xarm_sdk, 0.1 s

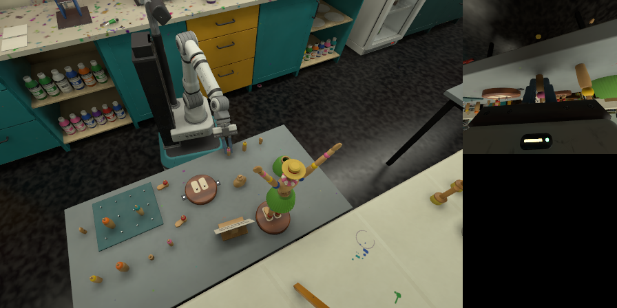R 162 -548 750, 1 -71 -70, 100 -1 3, 15. Base. Camera 8 -1187 1662, 15 56 -82, 97 -24 1
arm.set_servo_cartesian([161.6, -548.5, 750.0, 177.9, 45.4, 87.7])
arm.set_gripper_position(116)
base.move(0.0, 0.0, 0.0)

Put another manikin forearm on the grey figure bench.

arm.set_servo_cartesian([162.0, -548.2, 744.4, 177.9, 45.4, 87.7])
arm.set_gripper_position(9)
